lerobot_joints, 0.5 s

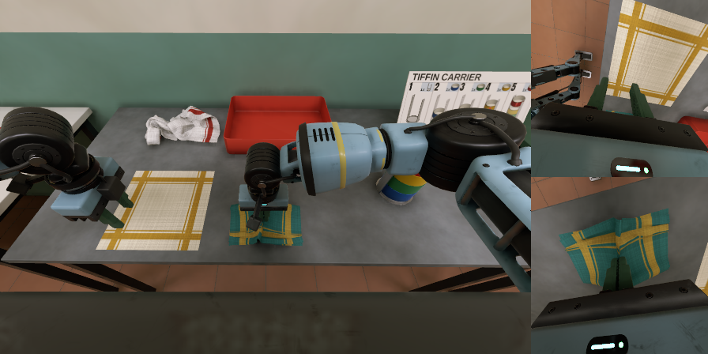R joints 105 11 -105 97 -98 75 -93, 420 5 55, 0 0 -100, -1 100 0, 2. L joints 118 70 -102 129 -92 85 -32, 373 313 163, 0 1 -100, 100 -1 0, 39. Torso joints 454. Base. Head 0 52. Camera 160 0 562, 62 0 -79, 0 -100 0
{"right_j1.pos": 104.9, "right_j2.pos": 11.3, "right_j3.pos": -105.2, "right_j4.pos": 97.0, "right_j5.pos": -98.2, "right_j6.pos": 74.6, "right_j7.pos": -93.0, "right_grip.pos": 2, "left_j1.pos": 117.5, "left_j2.pos": 70.3, "left_j3.pos": -101.6, "left_j4.pos": 128.9, "left_j5.pos": -92.0, "left_j6.pos": 85.1, "left_j7.pos": -31.9, "left_grip.pos": 35, "t1.pos": 453.6, "forward.pos": 0.0, "left.pos": 0.0, "turn_left.pos": 0.0, "pan.pos": 0.0, "tilt.pos": 51.9}

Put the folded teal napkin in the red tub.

{"right_j1.pos": 109.2, "right_j2.pos": 12.4, "right_j3.pos": -101.5, "right_j4.pos": 99.7, "right_j5.pos": -93.7, "right_j6.pos": 78.6, "right_j7.pos": -92.6, "right_grip.pos": 0, "left_j1.pos": 117.5, "left_j2.pos": 70.3, "left_j3.pos": -101.6, "left_j4.pos": 128.9, "left_j5.pos": -92.0, "left_j6.pos": 85.1, "left_j7.pos": -31.9, "left_grip.pos": 35, "t1.pos": 453.6, "forward.pos": 0.0, "left.pos": 0.1, "turn_left.pos": 0.0, "pan.pos": 0.1, "tilt.pos": 51.9}
